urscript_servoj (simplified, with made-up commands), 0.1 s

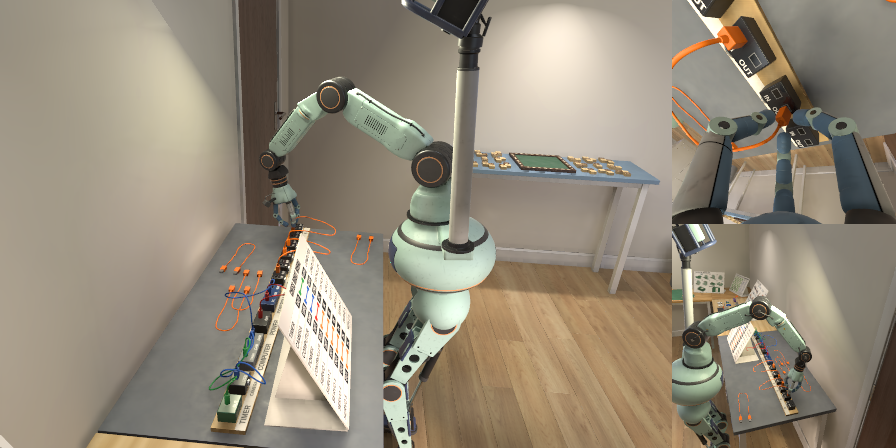R joints 20 53 84 -4 53 43, 463 -201 82, -27 1 -96, 47 -87 -14, 24, tips 0 -20 146, 18 10 146, -17 10 146. Torso joints 313. Base. Camera 170 1476 843, 7 -91 -41, -99 -9 4
servoj([0.3567, 0.9188, 1.4742, -0.0698, 0.9323, 0.7450])
rq_move(211)
set_thumb([0.000, -0.020, 0.146])
set_index([0.018, 0.010, 0.146])
set_middle([-0.017, 0.010, 0.146])
set_torso([0.313])
set_base([0.000, 0.000, 0.0000])

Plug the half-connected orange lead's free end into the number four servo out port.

servoj([0.3947, 0.7872, 1.7325, 0.0410, 0.5851, 0.6178])
rq_move(210)
set_index([0.017, 0.010, 0.146])
set_middle([-0.018, 0.010, 0.146])
set_base([0.000, 0.000, 0.0001])
